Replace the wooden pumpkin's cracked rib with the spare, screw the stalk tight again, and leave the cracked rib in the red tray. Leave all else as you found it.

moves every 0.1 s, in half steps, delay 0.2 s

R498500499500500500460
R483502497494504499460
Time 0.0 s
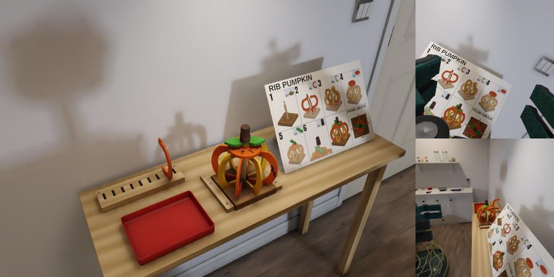C535 R650591447440506580578484560112e774665377

R458504497485508498460
R434506494477512496460
R420510491473514494480
R414510490469516494500
R413510491469518494500
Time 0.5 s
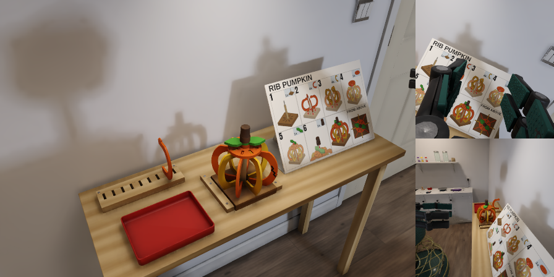C535 R637593446447520582583491556056e770645389

R414510492469518494500
R413510491468516495500e419362564
R411512490466516494500e408370560
R408514491467518493500
R406512490466518494500
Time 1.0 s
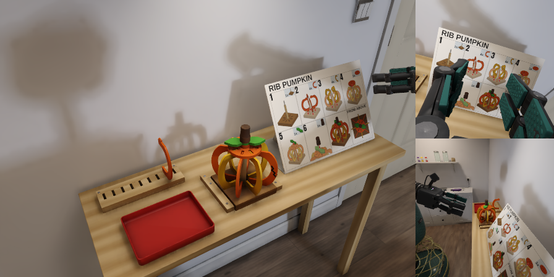C535 R613596444461547579590503543056e750606407

R406512487466518494500
R407512488466516494500
R406514490466516494500
R406514490466518494500
R406514490468518495500e383450527
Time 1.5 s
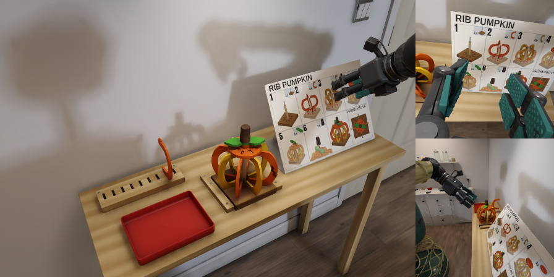C535 R588600441476572565596509525056e720578418

R406516490467516497500
R408518491465516496500
R408518491466518494500
R406520490468518495500
R406522490468516495500
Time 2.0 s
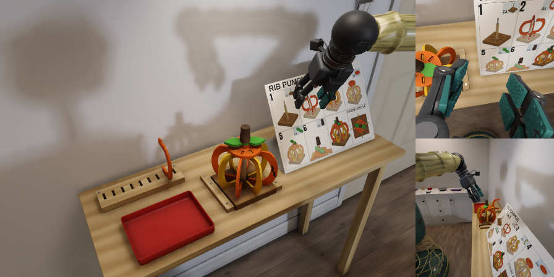C535 R562605439490590542599509505056e688567424

R411522490467516497500e393506517
R411526490467518497500e396514516
R413530491468518495500e400520514
R418530490470516496500
R439526493478512499500
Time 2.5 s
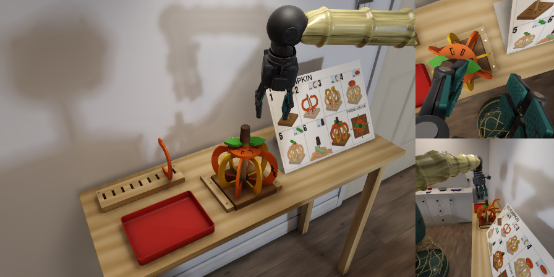C535 R537612437499599512599503486056e658568428

R464518495487506499500
R486508497493502500500
hold
R500500500
hold
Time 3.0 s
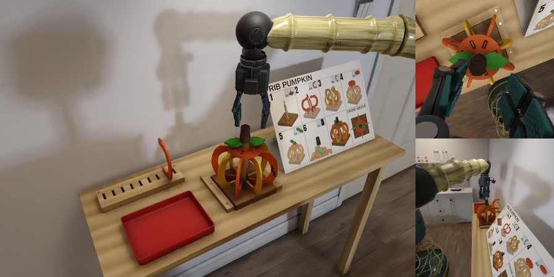C535 R528616436500600500598500480056e648571429

R496504502
R489518512
R482536520
R484554516
R493560508502502501500
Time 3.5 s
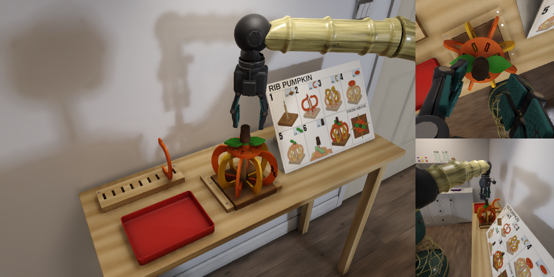C535 R526620438500600500598500480056e646573430

R499550502
R500534500
R498516499
hold
hold
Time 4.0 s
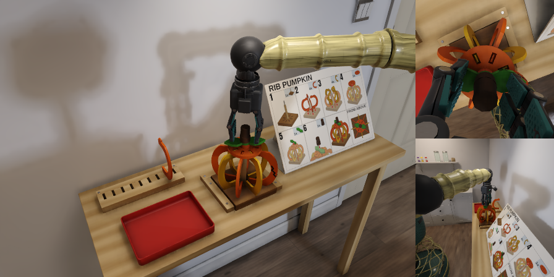C535 R525632439500600500598500479056e646577432

hold
R500500500500500500460
R500500500500500500460
R500500500500500500460
R498500499500500500465
hold
